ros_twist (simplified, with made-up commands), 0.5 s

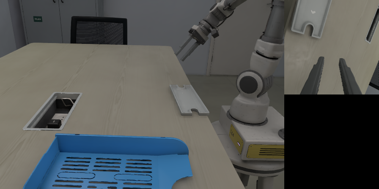R 263 -221 137, 64 18 -75, 71 25 66, 32. Camera 441 834 401, -1 -92 -40, -100 0 3

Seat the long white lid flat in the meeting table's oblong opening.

twist: {linear: {x: 0.001, y: 0.024, z: -0.019}, angular: {x: -0.07, y: 0.09, z: 0.19}}
gripper: {position: 0.032}
